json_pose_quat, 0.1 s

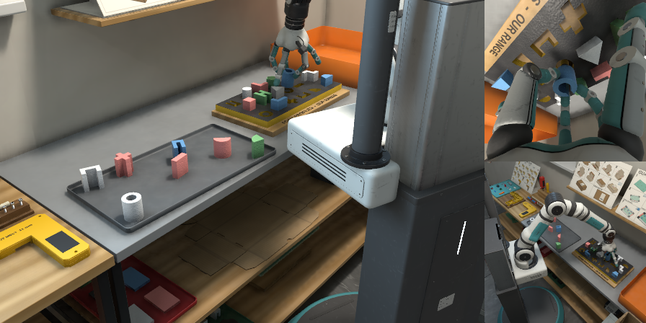R 621 -87 885, 15 0 -99, 93 34 14, 39, tips 0 -27 147, 109 -35 133, 16 22 146, -17 23 147, -109 -36 132. Base. Camera -677 764 1410, 78 -41 -48, -47 -88 -2
{"arm": {"position": [0.621, -0.087, 0.885], "rotation": [0.064, 0.571, 0.817, 0.044], "gripper": 0.039, "thumb": [0.000, -0.027, 0.147], "index": [0.109, -0.035, 0.133], "middle": [0.016, 0.022, 0.146], "ring": [-0.017, 0.023, 0.147], "little": [-0.109, -0.036, 0.132]}, "base": [0.000, 0.000, 0.000]}

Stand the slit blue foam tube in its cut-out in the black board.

{"arm": {"position": [0.621, -0.086, 0.875], "rotation": [0.075, 0.571, 0.816, 0.057], "gripper": 0.038, "thumb": [0.000, -0.026, 0.146], "index": [0.111, -0.036, 0.131], "ring": [-0.016, 0.022, 0.146]}}
